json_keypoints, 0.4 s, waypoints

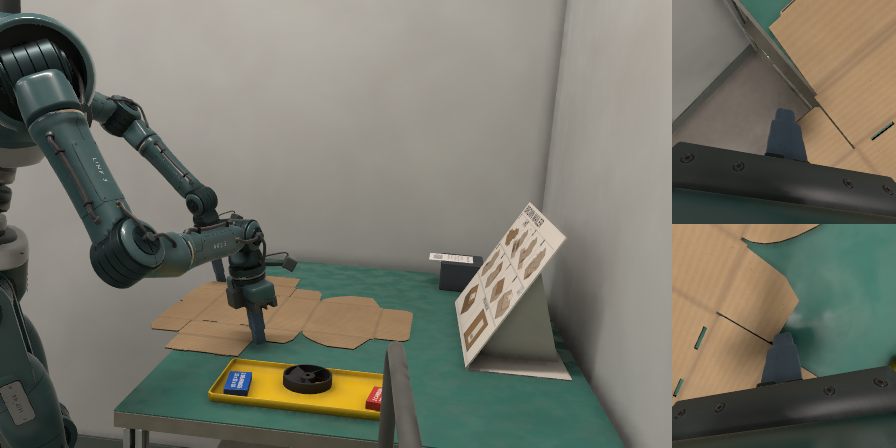R 445 -200 774, 21 1 -98, 13 -99 2, 0. L 516 243 767, 27 1 -96, 0 -100 -1, 0. Base. Camera -43 -1393 1251, 47 86 -19, 88 -46 6
{"right": {"points": [420.4, -201.4, 891.2, 443.9, -190.5, 773.7, 446.5, -210.3, 774.0]}, "left": {"points": [483.9, 241.9, 882.5, 515.9, 232.7, 766.8, 515.9, 252.7, 766.9]}, "base": [0.0, 0.0, 0.000]}

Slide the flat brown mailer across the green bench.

{"right": {"points": [420.6, -212.5, 917.1, 441.6, -200.7, 799.1, 443.6, -220.6, 799.1]}, "left": {"points": [486.9, 241.8, 916.2, 519.3, 232.2, 800.6, 519.2, 252.2, 800.6]}, "base": [0.0, -0.1, 0.000]}
